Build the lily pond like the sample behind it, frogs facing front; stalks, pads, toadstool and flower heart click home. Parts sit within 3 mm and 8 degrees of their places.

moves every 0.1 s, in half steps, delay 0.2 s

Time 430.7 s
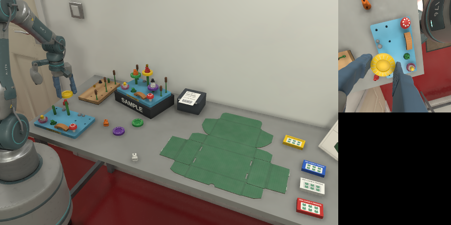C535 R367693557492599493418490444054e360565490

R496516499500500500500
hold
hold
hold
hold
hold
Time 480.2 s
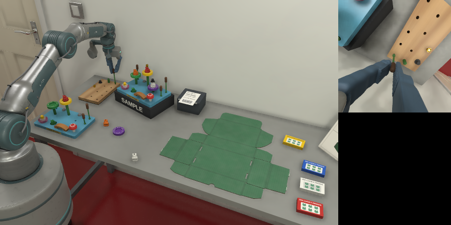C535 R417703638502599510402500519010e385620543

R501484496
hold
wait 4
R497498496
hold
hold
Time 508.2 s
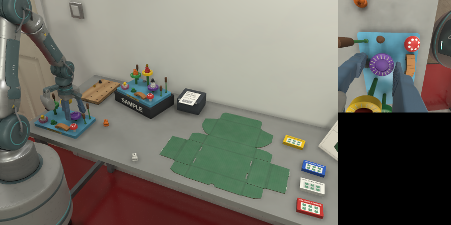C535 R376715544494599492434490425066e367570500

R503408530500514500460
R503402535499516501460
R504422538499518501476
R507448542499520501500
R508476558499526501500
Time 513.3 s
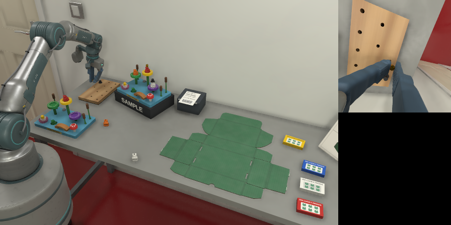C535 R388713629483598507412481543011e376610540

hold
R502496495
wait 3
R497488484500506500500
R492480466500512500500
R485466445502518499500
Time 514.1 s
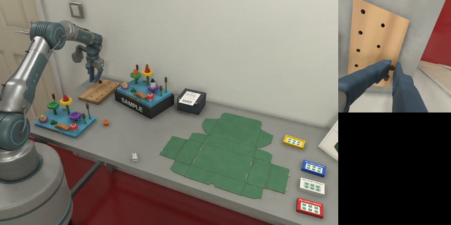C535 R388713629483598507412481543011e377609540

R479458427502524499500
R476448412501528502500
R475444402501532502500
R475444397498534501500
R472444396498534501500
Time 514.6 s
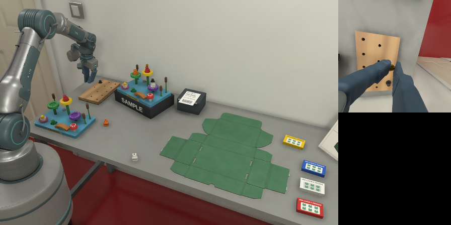C535 R384705615485598511421481558011e373592528

R472444397499534501500
R473442397500534500500
R473442399500534500500
R473444398499534502500
R474448404497534501500
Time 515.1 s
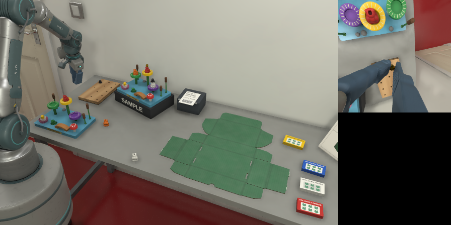C535 R376690587489598517444480580011e364569498

R476458413497530501500
R481480433497522501500
R489502454499514502500
R494520476498508499500
R496524488
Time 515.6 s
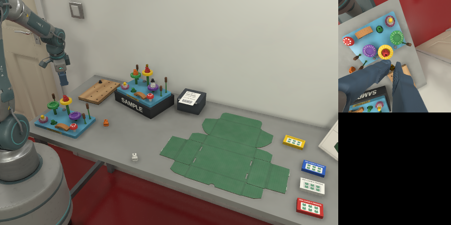C535 R371681567493598519465480591011e359562479

R498516495
hold
hold
hold
R501512498
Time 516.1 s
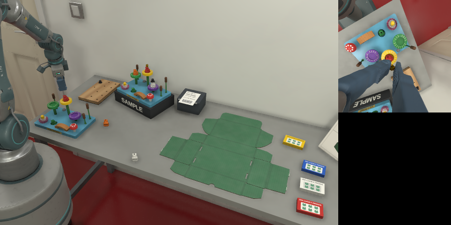C535 R370685564494598518468481593011e359562479

R502524501
R502530501
R502524501
R501518498
R501512498
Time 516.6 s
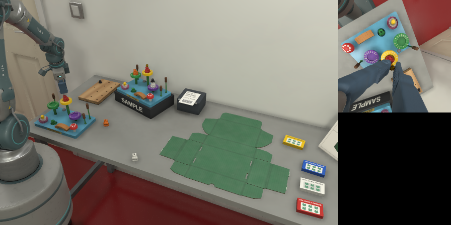C535 R370690564494598518468481593011e360562482

R501508498
R500506500
hold
hold
hold
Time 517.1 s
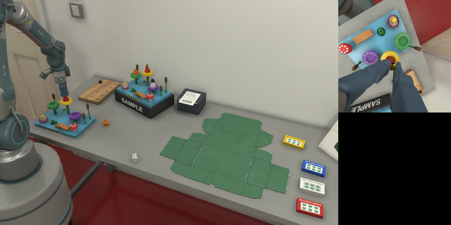C535 R370693564494598518468481593011e360563485

hold
hold
hold
hold
hold
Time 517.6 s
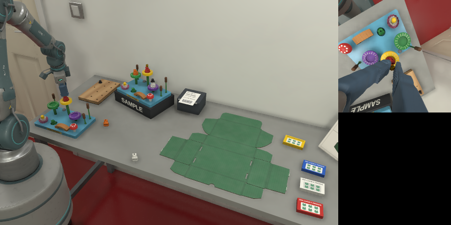C535 R370693564494598518468481593011e360563485

hold
R499498497502500501508
hold
hold
hold
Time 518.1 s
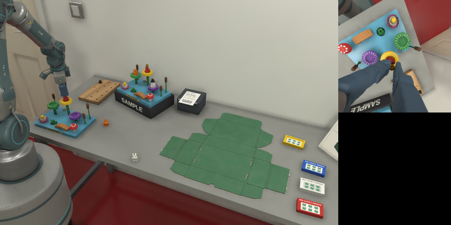C535 R370693564494598519468480593014e360563485

hold
hold
R500496500
R500486500
R501474496
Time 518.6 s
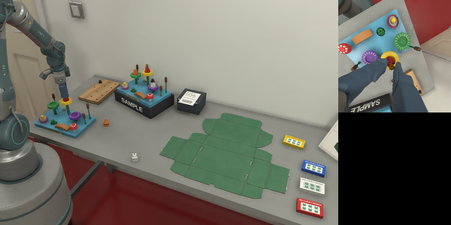C535 R370693564494598519468480593019e360563485

R508466490500502500500
R518470483498502499516
R537484466498502499500
R559498448496504499500
R575508432496504499500
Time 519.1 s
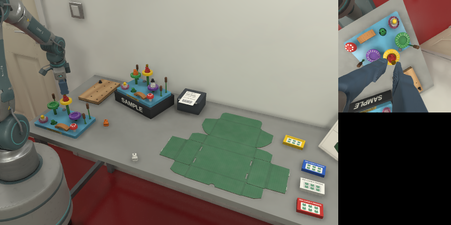C535 R372687563494598518469481593019e360562480

R583514426496504499500
R585520424496506499500
R586520424494506498500
R585520425495506496500
R584520424495506496500
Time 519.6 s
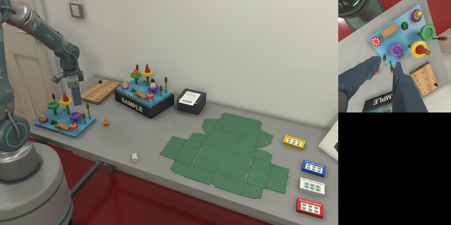C535 R392691546494599516473483595035e363561474

R583522423495506496500
R584520423495504497500
R585520425495504497500
R585520424492506498500
R584520424492506498500
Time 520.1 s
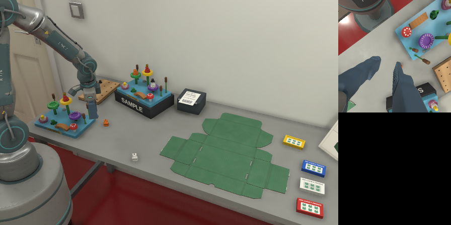C535 R413696527496599513477486596035e370561472

R585520425495506497500
R584520424495504497500
R583520423495506497500
R584520425493506496500
R583520426
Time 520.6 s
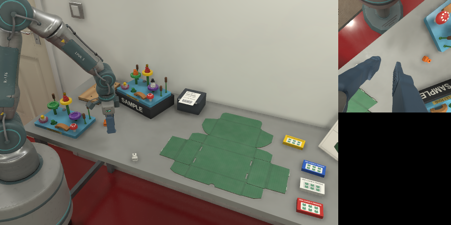C535 R434701508497599509481490598035e382564471

R575518432494504497500
R565514440494504497500
R548510453494504497500
R533508469
R519504481
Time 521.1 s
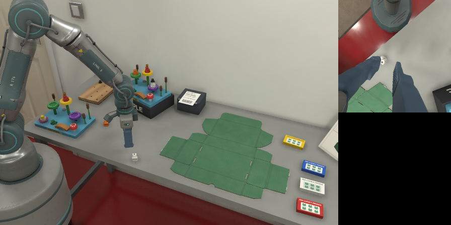C535 R453706492498600506485494599035e395568469

hold
hold
R498496500
hold
hold
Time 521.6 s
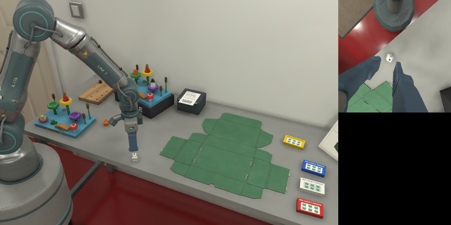C535 R457707488499600505485495599035e399570468

R498498500
R498498502
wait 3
R496520499
R496544499
R498568502
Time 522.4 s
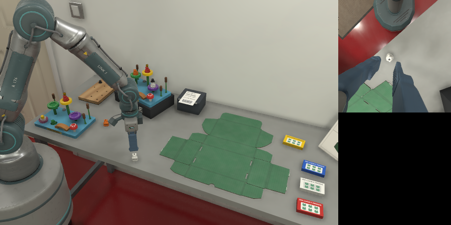C535 R457707489499600505485495599035e399570468

R498572500
R498560500
R498540498
R498518498
R497504495
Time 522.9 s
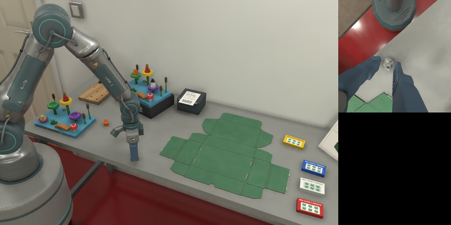C535 R457723489498600505485495599035e410577471

hold
R498496498
hold
R498498500500500500483
hold
hold
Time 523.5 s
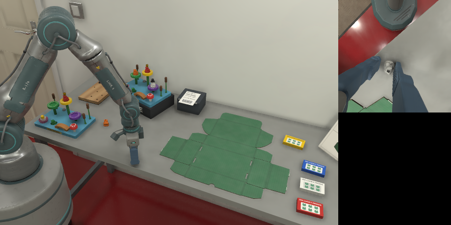C535 R457725488499600505485495599035e411578471

hold
hold
hold
R498490498
R498478498
R498464500
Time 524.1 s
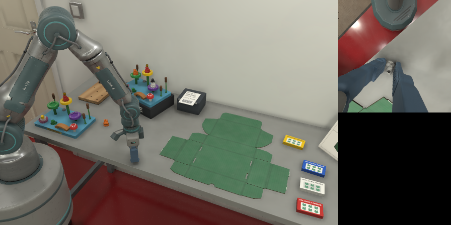C535 R457725488498600505485495599023e411578472

R496454499
R498458500
hold
R498494500
hold
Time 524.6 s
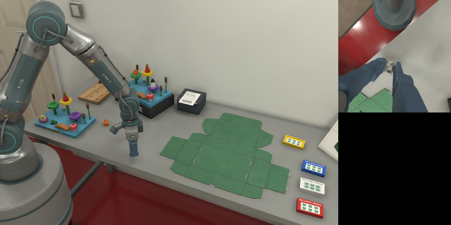C535 R457717488499600505485495599023e406574470

hold
R485494508500488500500
R471490520500476500500
R458486529500466500500
R456486531500462500500
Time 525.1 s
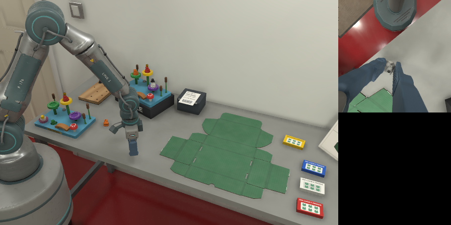C535 R456716489498600505480495598023e405573470

R453486532502460501500
R456486532502460501500
R454486532502460501500
R455486532500458500500
R453486532500458500500
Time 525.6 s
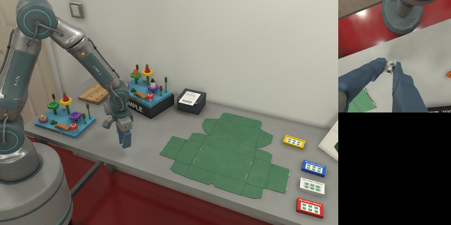C535 R445713498497600504449495586023e398570473

R453486532502460501500
R455486532501460501500
R456486532501460501500
R453488531501460502500
R455486533501460502500
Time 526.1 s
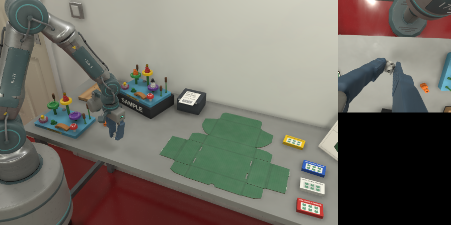C535 R434710506495600503421495561023e390568476

R455486533500460500500
R453486531500460500500
R454486531501460502500
R456486531501460502500
R455486531501460502500
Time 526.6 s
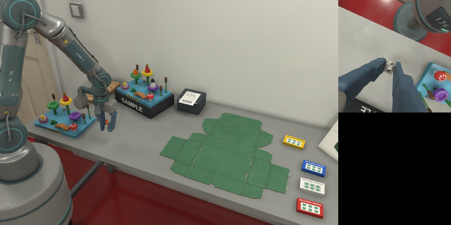C535 R421707515494600501404494526023e382565478

R453488532500460502500
R456486532500460502500
R456486532500460500500
R455486531502460500500
R455486532502460502500
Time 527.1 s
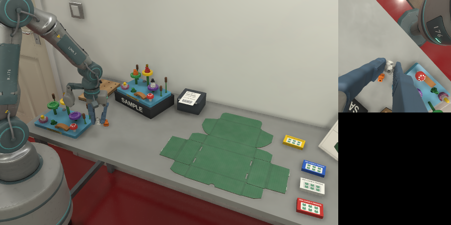C535 R412704522493600498400493495023e377564480

R456486531502460502500
R455486532500458502500
R455488530500460500500
R455486531500460500500
R456486530502460501500
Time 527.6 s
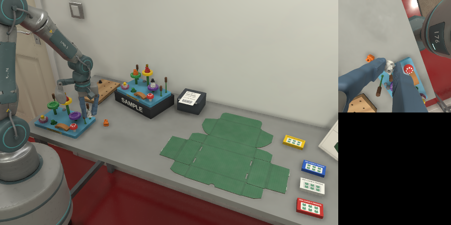C535 R400701531494600496409493459023e372564481

R457486530501460503500
R457492531499460502500
R457496532499460502500
R456498533501460501500
R457502530501460501500
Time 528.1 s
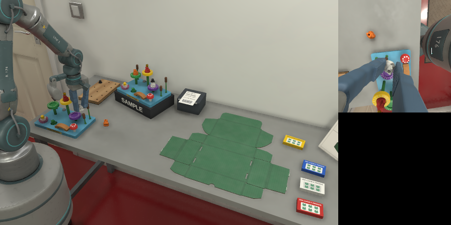C535 R388699540495600493432492427023e367564485

R463516524500466500500
R470532520500472500500
R482538513501482502500
R489532506501490502500
R497518499
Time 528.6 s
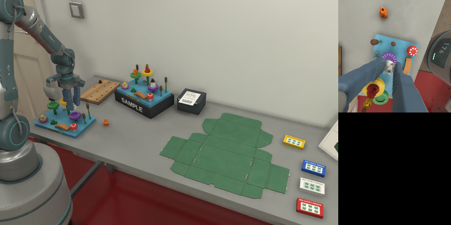C535 R380704546497600492454491412023e365566491

hold
hold
hold
R500498500
hold
hold
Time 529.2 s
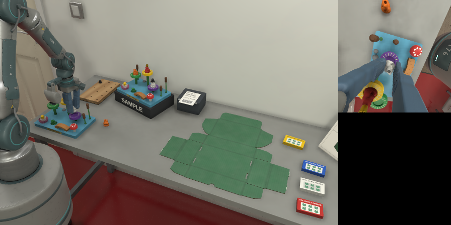C535 R380707546496600492456491411023e366568495

R501498497
hold
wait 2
R502512499
R504526498
R503528496
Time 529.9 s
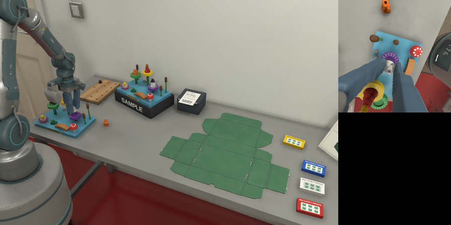C535 R380708547496600492456491411023e366568495

R501516497
R499508498
R499504498
R499502498
hold
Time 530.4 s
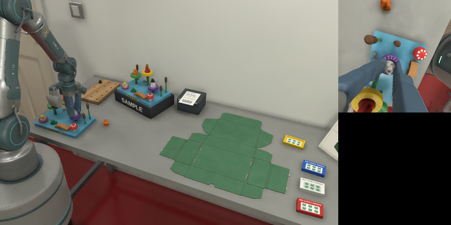C535 R380713547496600492456491411023e367570499

hold
hold
hold
hold
hold
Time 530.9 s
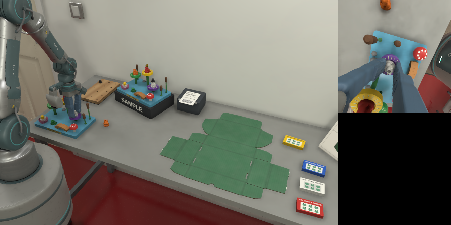C535 R380713547496600492456491411023e367570500

R500498496
hold
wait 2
R499498498500500500510
hold
hold
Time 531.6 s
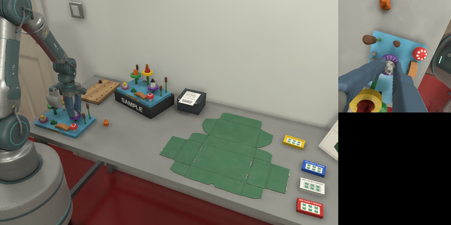C535 R380713546496600492456491411023e367570500

hold
hold
R499496498
R498494496
R498478496
R499462498
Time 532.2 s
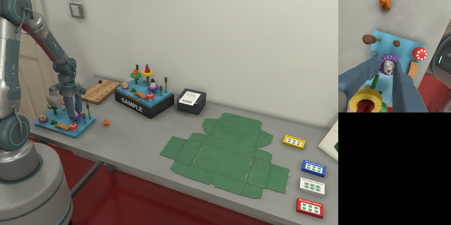C535 R380713546496600492456491411033e367570499

R503442510502504499500
R506432526502508499488
R506438544500510500500
R508454559500514500500
R513476582502520499500
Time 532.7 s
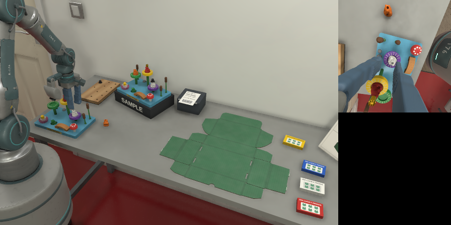C535 R381701550496600493453492412025e365566493

R517492604503526498500
R517508615502528499500
R518514618502528499500
R518516616503528498500
R518516615506528498500
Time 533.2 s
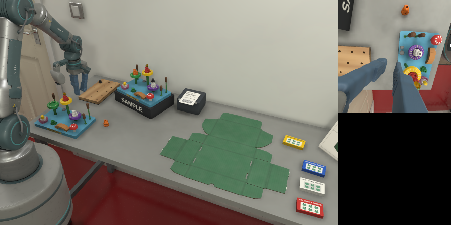C535 R384698574496600494436493423021e367572504

R520516615506528497500
R521516615504528498500
R520516616504528498500
R518518615505528496500
R519516615505528496500
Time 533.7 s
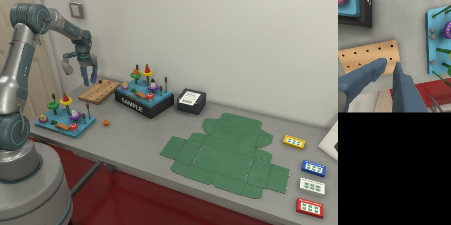C535 R389703604497600496419495442021e371588524

R518516612504526498500
R517514603504524497500
R515512588504520497500
R512508562503516497500
R508506540503510499500
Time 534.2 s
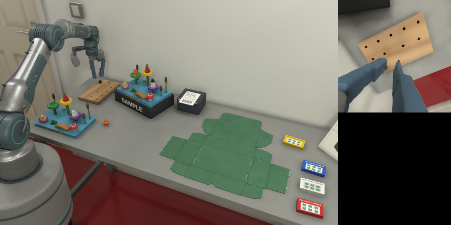C535 R394708634499600498407499463021e374618545

R504500518
hold
R501496498
hold
hold
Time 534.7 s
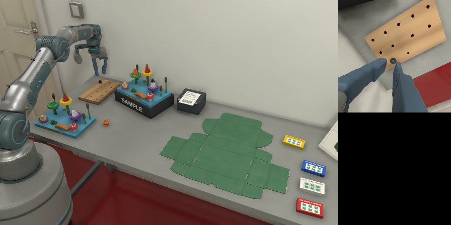C535 R395709640500600499405499467021e375627549

R501498496500502500500
hold
R499506496
R497522497
R494538498
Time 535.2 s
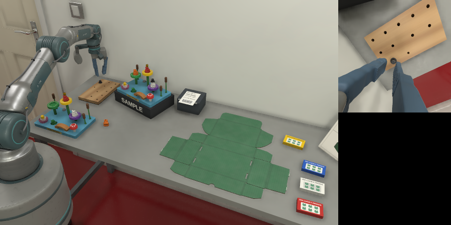C535 R395709640500600499405499468021e375628549

R494548498
R497544497
R499534497
R501518498
R503504499
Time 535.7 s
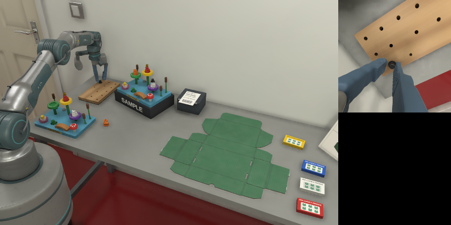C535 R394720640500600499405499468021e374631550

R503498497
hold
R501498496500500500489
hold
hold
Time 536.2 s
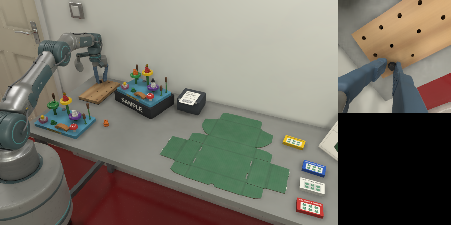C535 R394721641500600499405499468021e375633550

hold
R501496496
R501486496
R501472496
R501456496
R499450496
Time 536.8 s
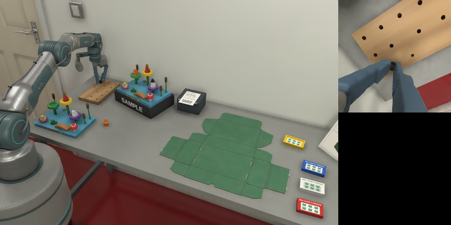C535 R394721641500600499405499468011e375633550

R499464496
hold
hold
hold
hold
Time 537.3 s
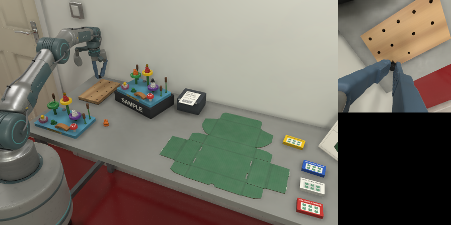C535 R394713641500600499405499468011e375629549

hold
hold
R502496494
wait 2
R499496496
hold
R498494487500504500500
R497492472500510500500
